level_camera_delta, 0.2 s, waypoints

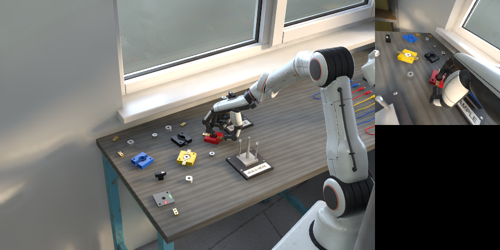R 126 1115 1451, -16 96 -21, -91 -6 42, 16, tips 24 40 155, 24 93 157, 9 62 103, -14 58 89, -31 56 81. Base. Camera 1128, 0 59 81, 100 0 0

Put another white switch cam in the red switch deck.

R500499501500500500501t500499500i500500500m500500501r500500504l501500503
